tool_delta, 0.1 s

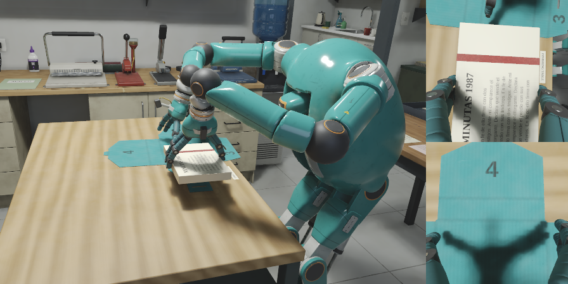R -136 465 1179, -33 94 -8, -28 -2 96, 126, tips 0 -97 130, 12 96 133, -12 97 132. L -30 416 933, -9 95 30, 96 0 29, 126, tips 0 76 145, 12 -73 146, -12 -73 146. Base. Camera 1335, 2 36 93, 100 -4 0

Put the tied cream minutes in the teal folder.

R494517495504502503500t500512509i500488508m500487508 L519503506500500500491t500467508i500525505m500523505 B500500500
